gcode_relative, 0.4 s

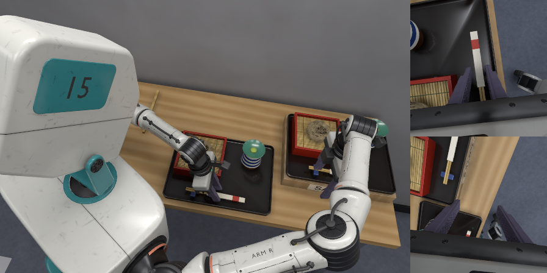R 582 -326 1020, 0 0 -100, -73 -68 0, 86. L 400 -81 850, 18 -29 -94, -84 -54 0, 32. Base. Camera -6 -346 1866, 44 37 -82, 68 -73 4

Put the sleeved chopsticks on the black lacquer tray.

T1 G91 G1 X0.0 Y0.0 Z0.0 A0.0 B0.0 C0.0 S125.7
T2 G91 G1 X-0.4 Y0.4 Z17.3
